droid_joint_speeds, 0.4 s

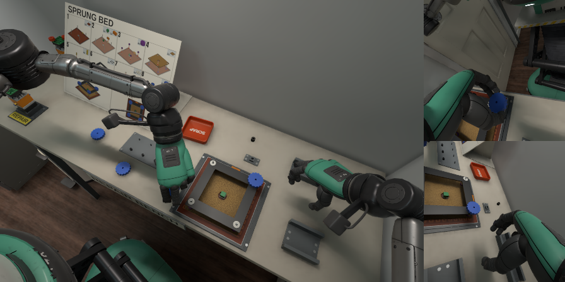R joints 86 59 -69 82 108 -73 -44, 562 -266 106, 0 0 -100, 44 90 0, 54, tips 15 12 124, 24 81 125, 6 81 125, -10 40 66, -21 40 60. L joints 102 33 -93 104 126 -70 -61, 364 -17 92, -1 1 -100, 59 81 1, 35, tips 16 -21 124, 24 -71 126, 7 -71 125, -10 -43 56, -22 -42 51. Torso joints 250. Base. Camera 257 -211 603, 45 34 -83, 65 -76 4

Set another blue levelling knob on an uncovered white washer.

[0.00, 0.00, 0.00, 0.00, 0.00, 0.00, 0.00, 0.43, 0.000, 0.000, 0.000, 0.000, 0.000, 0.000, 0.000, 0.000, 0.000, 0.000, 0.000, 0.000, 0.000, 0.000, 0.000, -0.03, -0.82, 0.01, -0.82, 0.01, 0.00, 0.00, 0.79, 0.000, 0.000, 0.000, 0.000, 0.000, 0.000, 0.000, 0.000, 0.000, 0.000, 0.000, 0.000, 0.000, 0.000, 0.000, 0.000, 0.000, 0.000, 0.000]
